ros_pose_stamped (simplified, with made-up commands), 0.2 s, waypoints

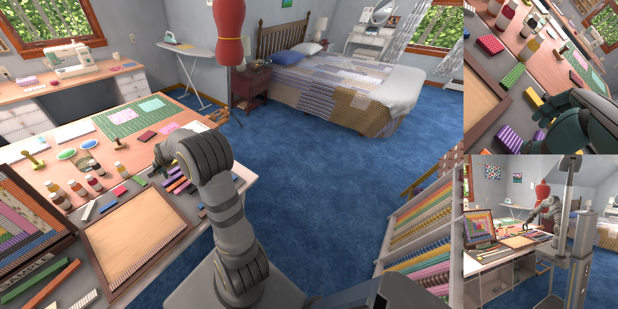R 549 -52 77, -5 -2 -100, 100 1 -5, 28, tips 13 19 105, 20 60 105, 5 60 106. Base. Camera -4 99 670, 49 -52 -70, -73 -69 0
pose: {position: {x: 0.5491, y: -0.0522, z: 0.0768}, orientation: {x: -0.704, y: -0.709, z: 0.024, w: 0.010}}
gripper: {position: 0.0284}
thumb: {thumb_x: 0.0131, thumb_y: 0.0189, thumb_z: 0.1049}
index: {index_x: 0.0202, index_y: 0.0599, index_z: 0.1055}
middle: {middle_x: 0.0055, middle_y: 0.0599, middle_z: 0.1055}
base: {forward: 0.0000, left: 0.0000, turn_left: 0.000}

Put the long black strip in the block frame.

pose: {position: {x: 0.5972, y: -0.0972, z: 0.0746}, orientation: {x: -0.703, y: -0.711, z: 0.016, w: 0.005}}
gripper: {position: 0.0283}
thumb: {thumb_x: 0.0133, thumb_y: 0.0189, thumb_z: 0.1049}
index: {index_x: 0.0201, index_y: 0.0596, index_z: 0.1054}
middle: {middle_x: 0.0055, middle_y: 0.0602, middle_z: 0.1055}
